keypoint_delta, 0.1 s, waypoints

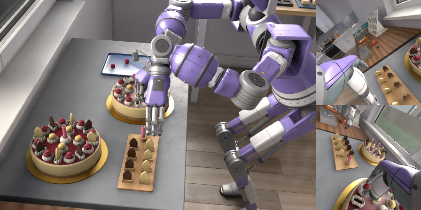R -6 864 1224, 0 100 0, -81 0 -59, 8, tips 15 29 124, 15 60 126, 7 44 70, -10 41 62. L 14 773 979, 1 100 0, 8 0 100, 96, tips 15 12 123, 21 -106 124, 4 -106 125, -13 -107 122. Base. Camera 1756, 2 59 81, 100 -4 0

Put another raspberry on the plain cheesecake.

R500505500494500495506500504t500504499i500496499m500500500r500500500 L500500501501500498500499498
